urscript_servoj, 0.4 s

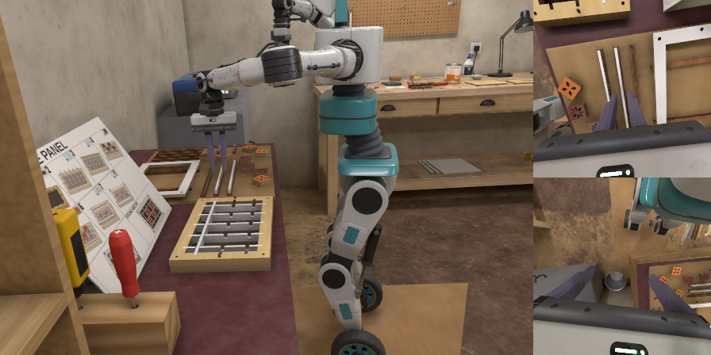R joints 135 54 -100 124 -54 98 -110, 310 -208 281, 0 0 -100, 0 100 0, 128. L joints 101 71 -110 110 91 -80 -37, 411 358 58, 0 0 -100, 97 25 0, 22. Torso joints 386. Base. Camera -19 1447 450, 23 -91 -35, -97 -23 -5
servoj([2.3559, 0.9415, -1.7480, 2.1585, -0.9342, 1.7047, -1.9220]) # right
rq_move(0) # right
servoj([1.7702, 1.2357, -1.9166, 1.9247, 1.5805, -1.4026, -0.6420]) # left
rq_move(210) # left
set_torso([0.386])
set_base([0.000, 0.000, 0.0000])

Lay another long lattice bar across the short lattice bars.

servoj([2.3591, 0.9402, -1.7459, 2.1542, -0.9301, 1.7089, -1.9232]) # right
servoj([1.7602, 1.2145, -1.9949, 1.9086, 1.5543, -1.3193, -0.6368]) # left
set_torso([0.384])
set_base([0.000, 0.000, 0.0002])
